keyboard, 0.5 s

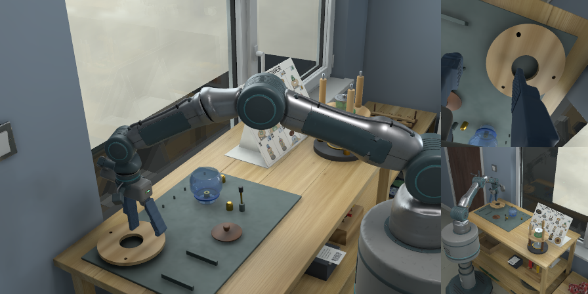R -268 849 1193, 1 100 1, -84 0 54, 80. Base. Camera 946, -2 46 89, 100 4 0

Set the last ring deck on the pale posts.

> a3 f18 s2
